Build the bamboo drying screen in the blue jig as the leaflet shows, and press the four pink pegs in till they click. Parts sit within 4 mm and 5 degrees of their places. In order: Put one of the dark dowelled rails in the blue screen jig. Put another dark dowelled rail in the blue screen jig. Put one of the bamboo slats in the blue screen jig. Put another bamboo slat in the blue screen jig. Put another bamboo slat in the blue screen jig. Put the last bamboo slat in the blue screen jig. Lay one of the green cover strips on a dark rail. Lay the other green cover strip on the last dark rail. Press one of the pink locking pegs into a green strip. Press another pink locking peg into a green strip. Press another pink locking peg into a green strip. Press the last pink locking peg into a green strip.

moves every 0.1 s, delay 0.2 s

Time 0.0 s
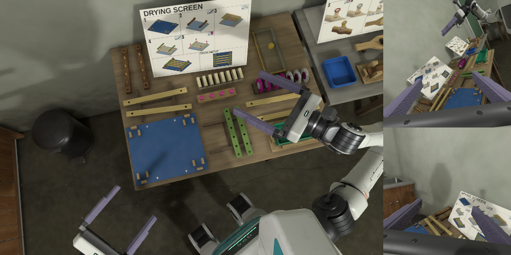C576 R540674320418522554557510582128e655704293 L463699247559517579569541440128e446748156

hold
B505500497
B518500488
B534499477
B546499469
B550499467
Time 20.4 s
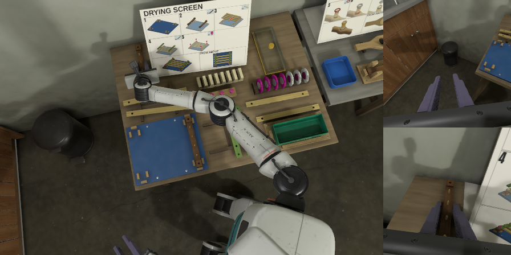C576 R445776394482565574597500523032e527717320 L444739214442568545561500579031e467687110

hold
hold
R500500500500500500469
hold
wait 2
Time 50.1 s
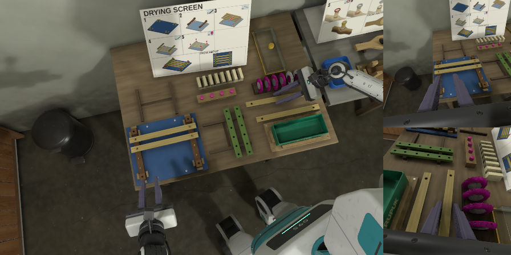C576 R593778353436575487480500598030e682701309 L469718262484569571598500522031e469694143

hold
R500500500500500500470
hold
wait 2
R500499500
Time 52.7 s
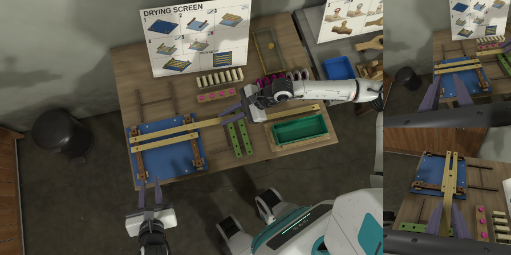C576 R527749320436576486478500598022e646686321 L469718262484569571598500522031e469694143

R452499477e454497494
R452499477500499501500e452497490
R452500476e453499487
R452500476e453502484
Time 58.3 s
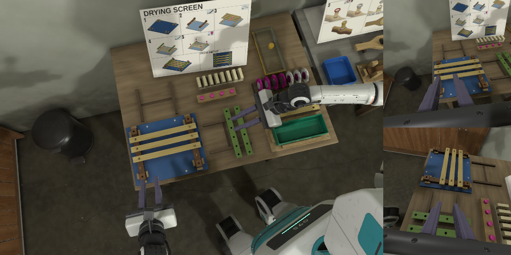C576 R545749318435575485477500597030e661686318 L469719262484568571598500522031e469694143

R550501517
R550501517
R550501518
R550501518
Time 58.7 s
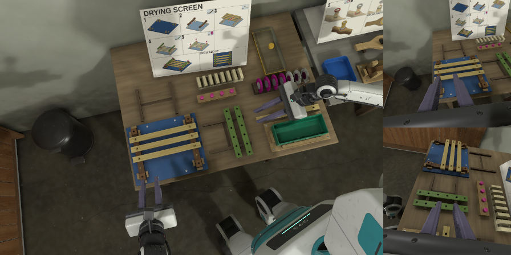C576 R566749325435575486478500597030e680691310 L469718263484568571598500522031e469694143

R549503517
R547505516500500499500
R540512514
R530519511
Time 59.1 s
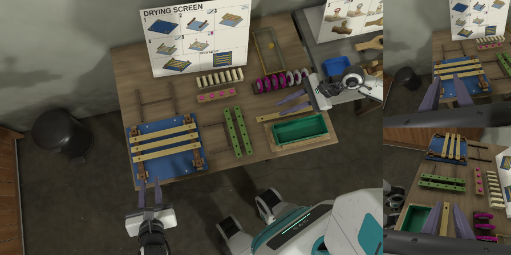C576 R588750333435575485478500597030e693695300 L469718262484568571598500522031e469694143

R516521507
R506519502
R501512500
hold
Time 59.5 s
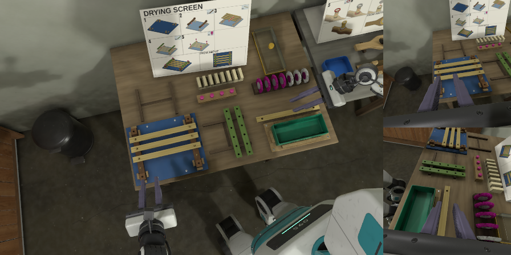C576 R602756338436575485477500597030e698697295 L469718262484569571598500522031e469694143

hold
hold
R498507499
R496516498500501500500
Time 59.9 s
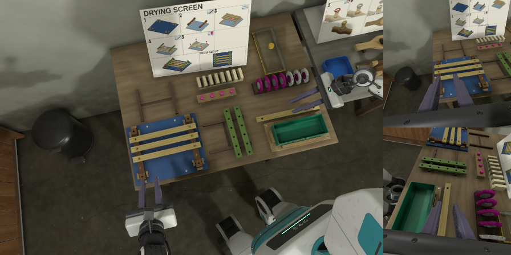C576 R602760338436576485478500597030e698697295 L469718262484569571598500522031e469694143

R497527498
R499534500e495501507
R500531500e494500507
R501523500e496501506
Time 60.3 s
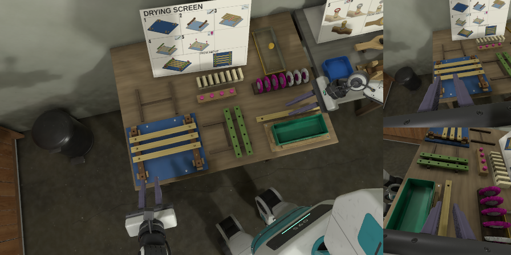C576 R601768337436576486478500598030e697698296 L469718262484568571598500522031e469694143

R501514500
R500506502
R499505502
R500506502
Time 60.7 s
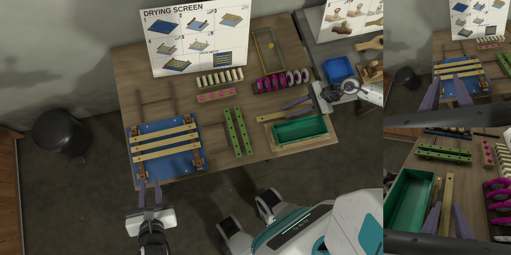C576 R601776337436575486478500598030e695698298 L469718262484568571598500522031e469694143

hold
hold
R497499501
R491492499
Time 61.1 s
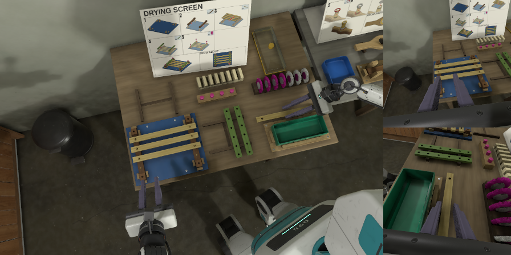C576 R601776337436575485478501598031e694698299 L469718262484568571598500522031e469694143

R475491495
R461494491
R453498489
R452499489e472494522 Le500500501
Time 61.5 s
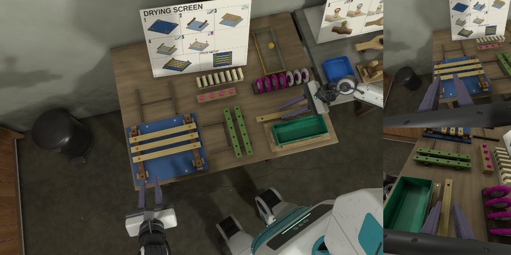C576 R593774336436576486478500598030e693698300 L469718262484569571598500522031e469694143

R459501490
R468502492
R481507495
R491509498
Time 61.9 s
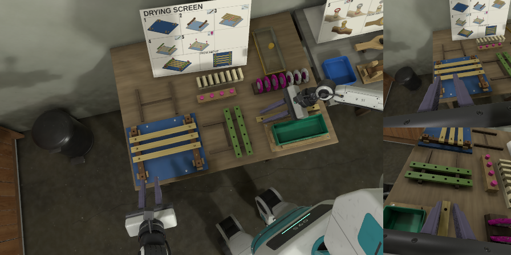C576 R574774331436576486478500598030e681696309 L469718262484569571598500522031e469694143

R496508502
R498505505500501500500
R500502508500503500500
R504500510500504500500
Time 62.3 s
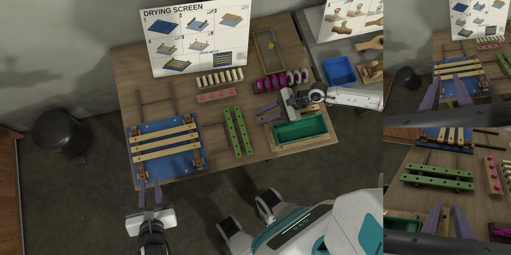C576 R570777331436576486479500598030e676697312 L469718263484569571598500522031e469694143

R515500510500503500500
R527500508500502500500
R539500507
R547500507
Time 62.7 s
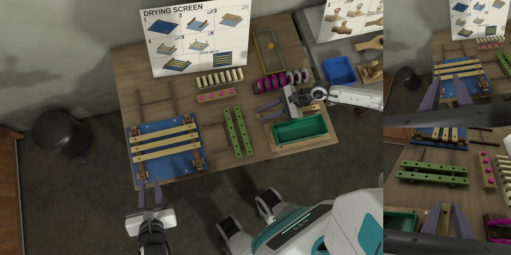C576 R574778335436576489483500599030e678697311 L469719263484569571598500522031e469694143

R547500508
R542501507
R531501505
R521501503
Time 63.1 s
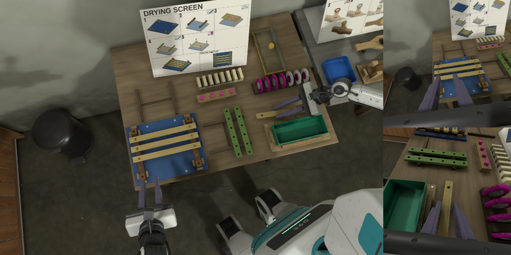C576 R594778338435576489484500599030e690698302 L469718262484568571598500522031e469694143

R511501501
hold
hold
hold
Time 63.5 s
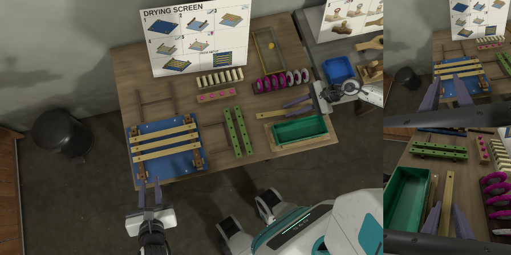C576 R602778339435576489484500599030e695699298 L469718262484568571598500522031e469694143

R500500500500500500470
hold
hold
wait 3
R500494500
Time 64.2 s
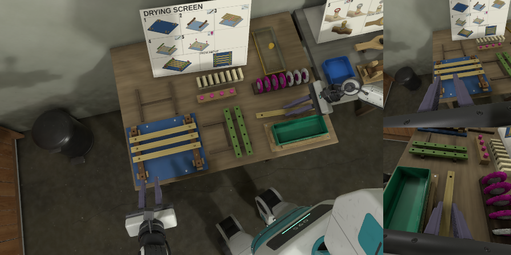C576 R602778339435576489484500599022e695699298 L469718262484569571598500522031e469694143

R500483500
R499470500
R498457499
R491452496
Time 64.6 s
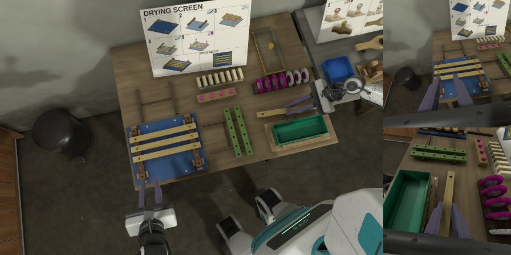C576 R602773339435576489484500599022e696698297 L469718263484569571598500522031e469694143

R479454491
R467464486
R457479482500499500500e483490516
R451491479e477488521
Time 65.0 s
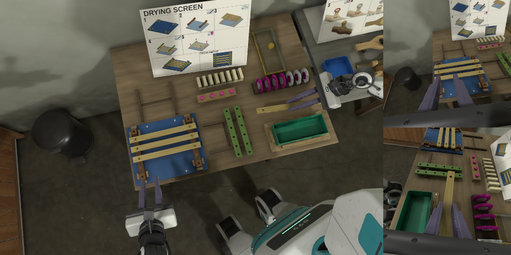C576 R596753337436576490484500599022e697696296 L469718262484569571598500522031e469694143

R449497477500499501500
R449499477500499501500
R449500478
R449500478500499501500
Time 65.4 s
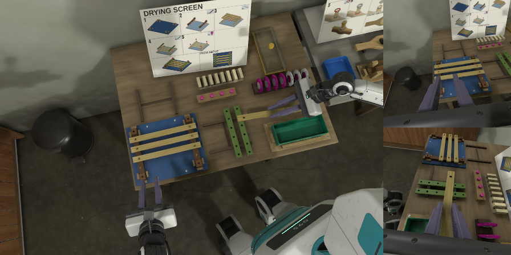C576 R574749327436576488482500598022e688692304 L469719262484569571598500522031e469694143

R449500478e457489521
R449500478e455485518
R449500478500499500500
R449500479
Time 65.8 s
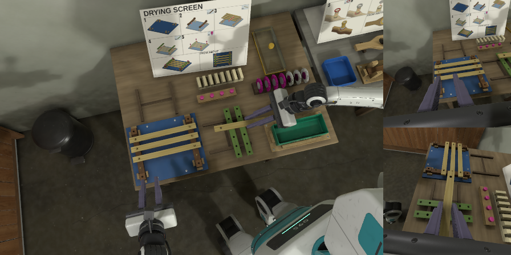C576 R552749317436576487481500598022e671688314 L469718263484569571598500522031e469694143

R449499479
R450500478500500501500
R449500478500499501500e449493501
R449500478e448494497
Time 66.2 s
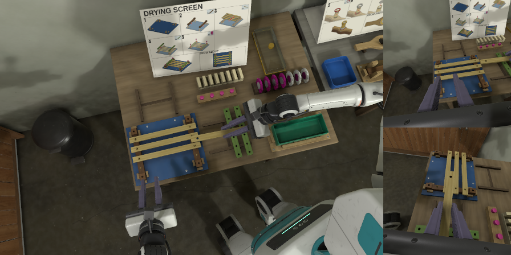C576 R529749307437576486480501598022e648683320 L469718263484569571598500522031e469694143

R449499479e448496493
R449500479501499501500e448498489
R449499479e449502486
R449501479e450506483
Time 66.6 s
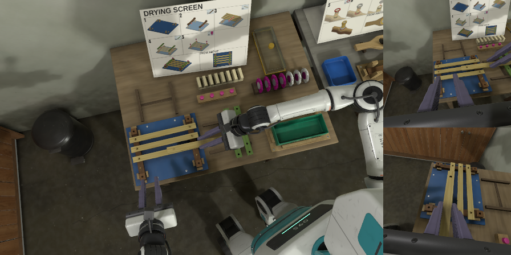C576 R507750298437576485478501598022e625681319 L469719262484569571598500522031e469694143

R449503479500500501500e452509480
R454510481
R462519485
R474525491500500501500
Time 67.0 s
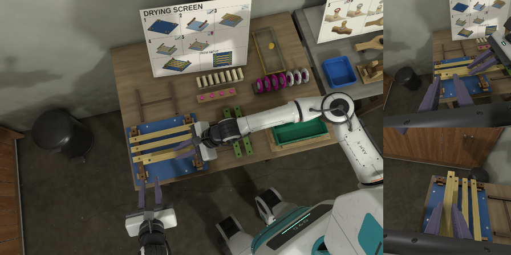C576 R485751288437576484477501597022e603683311 L469718263484569571598500522031e469694143

R487528496
R497525500
R500519501
R500511501
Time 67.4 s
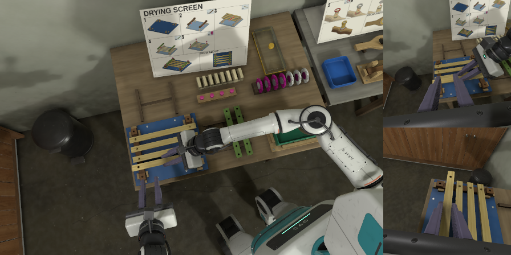C576 R476762284437576484477501597022e591692305 L469719263484569571598500522031e469694143

R500505501
hold
hold
hold
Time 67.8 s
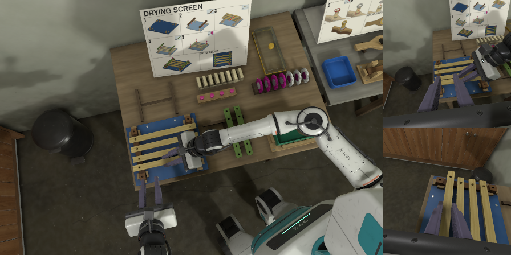C576 R476766284436576484477501597022e590695304 L469718263484569571598500522031e469694143

hold
R500504500501500500500
R501507501
R501509500500499500500
R500509500
R500509500500500500500
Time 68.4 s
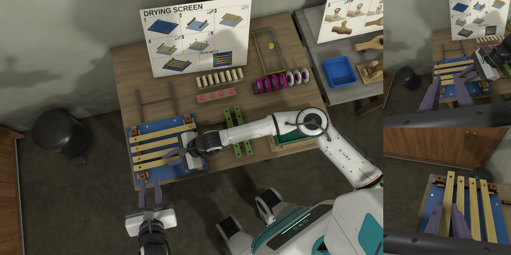C576 R476768284436576485477500597022e590695304 L469719262484569571598500522031e469694143

R500508500
hold
hold
hold
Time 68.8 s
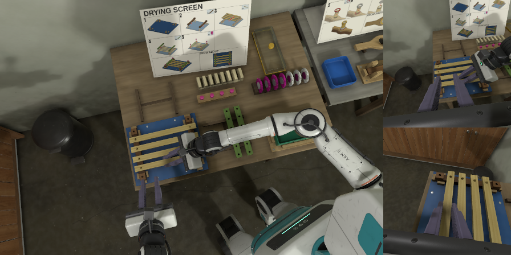C576 R476771284437576485476500597022e590698304 L469718262484569571598500522031e469694143

R500500500500500500510
R500500500500500500508
hold
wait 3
R500494500
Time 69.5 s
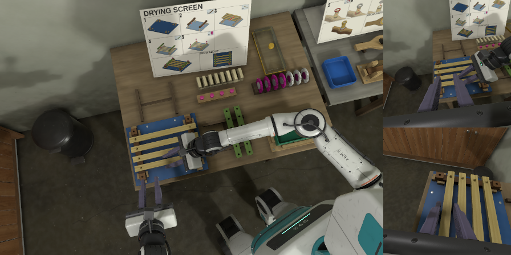C576 R476771284436576485476500597032e590698304 L469718262484569571598500522031e469694143

R500482500
R504470504 L505502503
R511461509 L513506509
R522462515500500501500 L523512517499500500500
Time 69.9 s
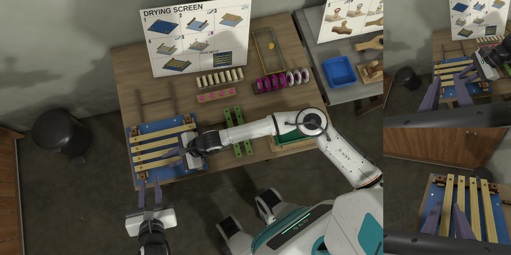C576 R476766284436576485476500597030e590696304 L469719263484568571598500522031e469694143

R533471522 L532517524e489487533
R540481527499500501500 L538519527499499500500
R543488529499500501500e548495521 L540519528499499500500
R544492530499500501500e548499518 L540521528498500499500
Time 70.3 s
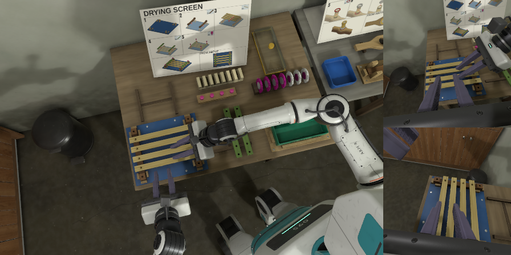C576 R487752292435575485477499597030e601687311 L480724271484569570597500522031e465691152

R544494530499500501500e547500514 L540521528
R544494530499499501500 L540520528499500500500
R544493530499499501500 L540520529499500500500
R544493530499500501500 L539520529498500499500e510496561
